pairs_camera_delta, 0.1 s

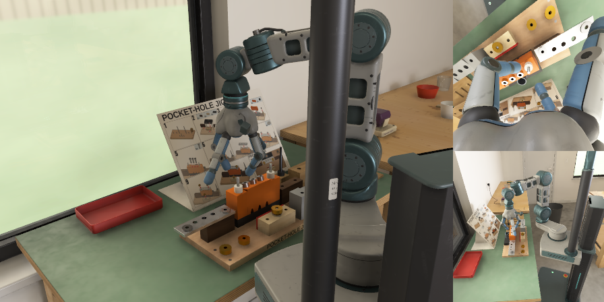R 29 40 1089, 4 93 37, -82 -18 54, 47, tips 0 -33 157, 123 0 139, 0 33 157, -123 0 139. Base. Camera 609, -4 -93 -37

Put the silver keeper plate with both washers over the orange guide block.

grip=+23 thumb thumb_x=+0 thumb_y=-19 thumb_z=+5 index index_x=-8 index_y=+0 index_z=+7 middle middle_x=+0 middle_y=+18 middle_z=+4 ring ring_x=+8 ring_y=+0 ring_z=+7
